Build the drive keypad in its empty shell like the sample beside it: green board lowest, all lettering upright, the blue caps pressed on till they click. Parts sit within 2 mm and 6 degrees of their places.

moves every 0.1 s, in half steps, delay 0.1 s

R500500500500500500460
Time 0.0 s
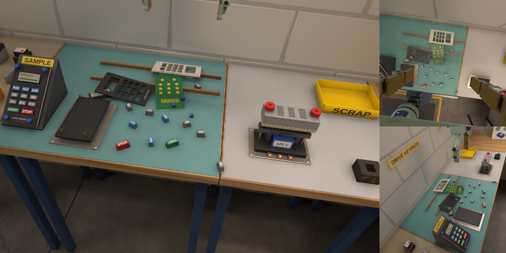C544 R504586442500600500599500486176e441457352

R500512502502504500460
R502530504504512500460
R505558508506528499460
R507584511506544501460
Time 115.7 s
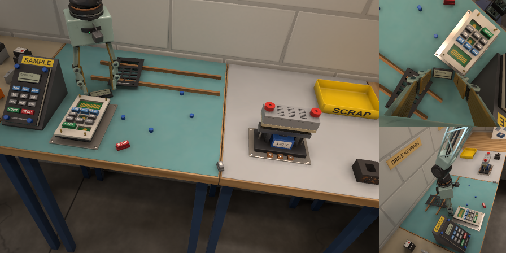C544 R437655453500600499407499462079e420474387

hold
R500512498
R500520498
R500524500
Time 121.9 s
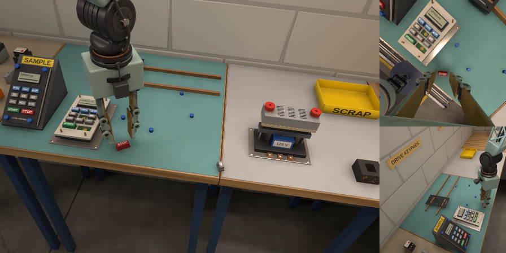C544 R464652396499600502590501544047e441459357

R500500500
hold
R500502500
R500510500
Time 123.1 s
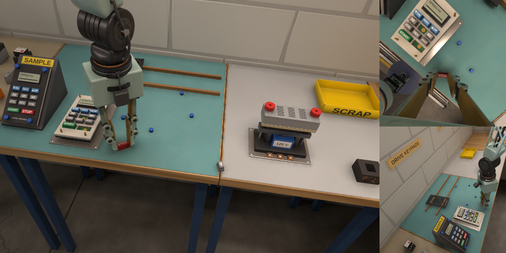C544 R464658396500600500589500545035e442462362

R500496500500500500494
R500480500
R496460500500502500500
R482438506500516500500
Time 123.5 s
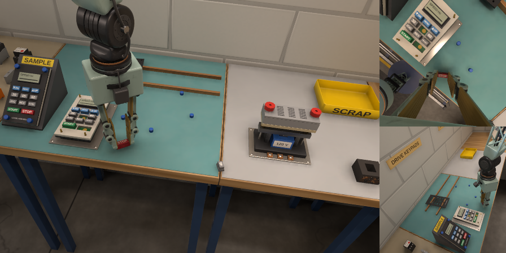C544 R464655396500600500590500544035e442461360

R463430513500534500500
R438446520498548500500
R418468527498556502500
R406490530500554502500
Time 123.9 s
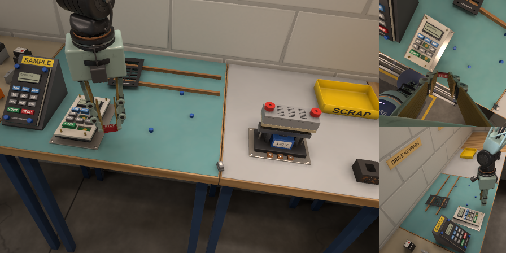C544 R457643398501600500597499523035e430453352

R406504528500550504500
R428516523500534504500
R455522514501516506500
R479516508
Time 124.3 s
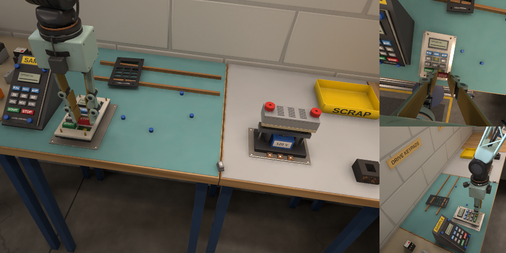C544 R437644404502600499599498488035e419452356

hold
hold
R500512500
R498522500
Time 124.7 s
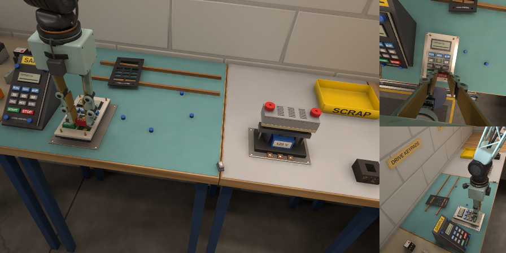C544 R436645405500600500599500486035e419454358

R498524500
R500518500
R500510500
R500504500
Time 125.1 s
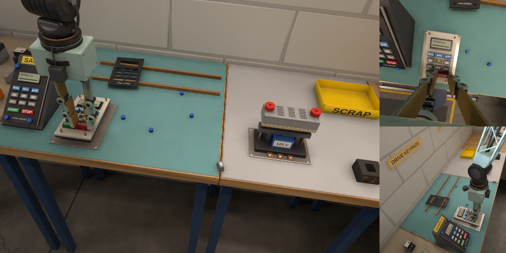C544 R436649405500600500599500487035e420456362

hold
hold
hold
R500500500500500500510
R500500500500500500506
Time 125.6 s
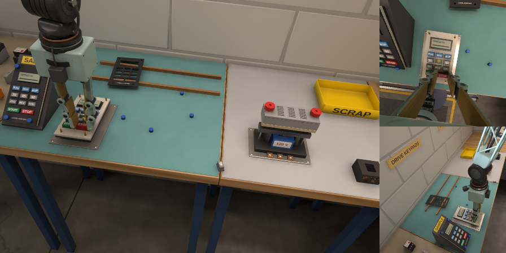C544 R436650405500600500599500487035e420456362

hold
hold
hold
hold
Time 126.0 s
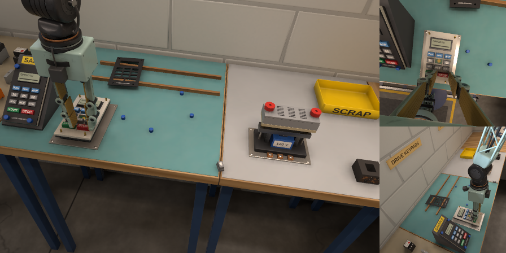C544 R436650405500600500599500487041e420456362

R500498500
R504484500
R514468497500496500492
R547468488500484500500
R581480481500470500500
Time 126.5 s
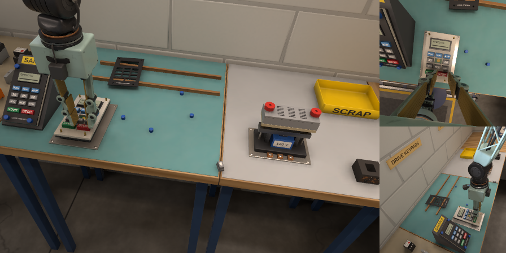C544 R437646405500600500599500488034e420454359

R604492475500458500500
R614498472500448498500
R612500472500442498500
R606502472500440496500
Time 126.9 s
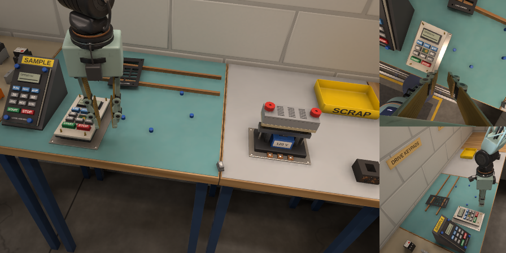C544 R454643400499600501599501512033e432454353

R602500473499438494500
R600500475499438494500
R600500473498436496500
R600502475498436496500
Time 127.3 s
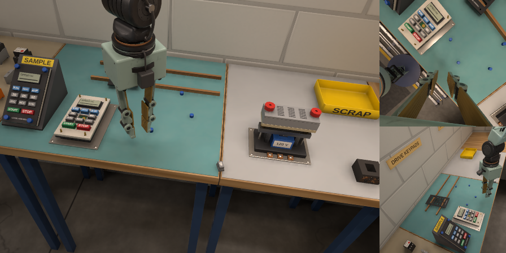C544 R479643394498600501580501559033e445456348

R600502475499436494500
R602502475499436494500
R606500472500434496500
R612504474500436496500
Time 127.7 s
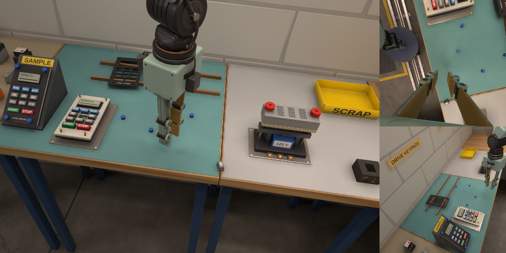C544 R500643388498600501544500590033e457459344

R616504470499438494500
R608518472499444494500
R596538475500452496500
R569548484500468496500
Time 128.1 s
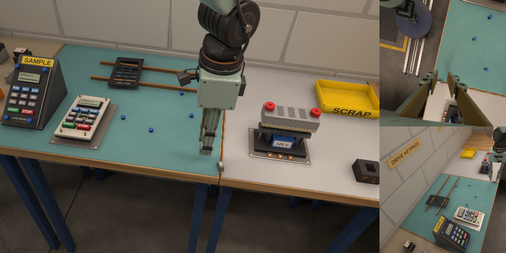C544 R524645382498600501499499600033e470465340

R536546493499482494500
R510530499499492494500
hold
hold
